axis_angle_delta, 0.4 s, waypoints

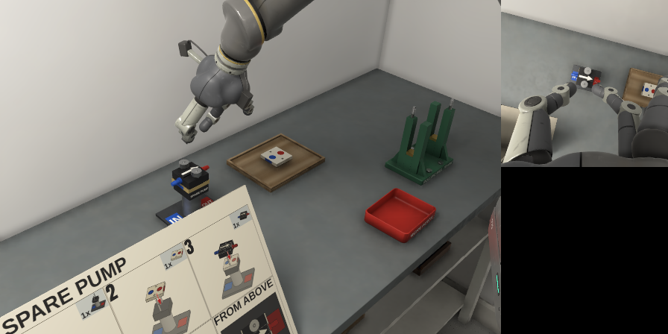R 697 -200 241, 41 -13 -90, -32 -95 -1, 27, tips 0 -27 176, 30 125 157, 0 24 178, -30 124 157. Base. Camera 346 670 803, 22 -79 -57, -96 -29 3

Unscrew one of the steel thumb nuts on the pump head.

position: 0.5 -0.3 -3.3; rotation: 0.38 0.25 -0.89 41.0; gripper: 2.7; thumb: 0.0 0.0 0.0; index: 0.0 0.0 0.0; middle: 0.0 0.0 0.0; ring: 0.0 0.1 0.0
base: 0.0 0.0 0.0
